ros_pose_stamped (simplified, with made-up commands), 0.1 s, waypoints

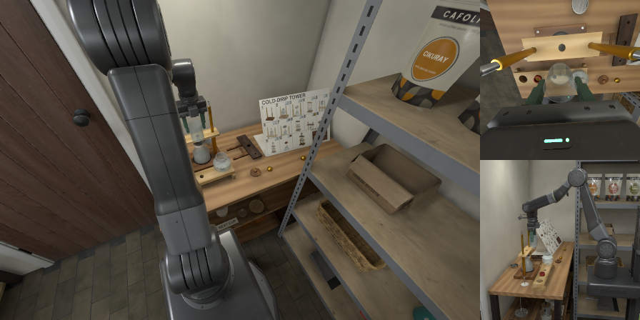R 545 -137 989, 0 0 -100, 0 -100 0, 58. Base. Camera -97 -35 1458, 62 -29 -73, -43 -90 0
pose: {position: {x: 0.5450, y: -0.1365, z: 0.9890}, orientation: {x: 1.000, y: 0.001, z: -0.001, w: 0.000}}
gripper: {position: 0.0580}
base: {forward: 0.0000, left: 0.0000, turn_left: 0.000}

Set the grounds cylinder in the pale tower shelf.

pose: {position: {x: 0.5998, y: -0.1471, z: 0.9930}, orientation: {x: 1.000, y: 0.002, z: 0.001, w: 0.001}}
gripper: {position: 0.0481}
base: {forward: 0.0000, left: 0.0002, turn_left: 0.000}
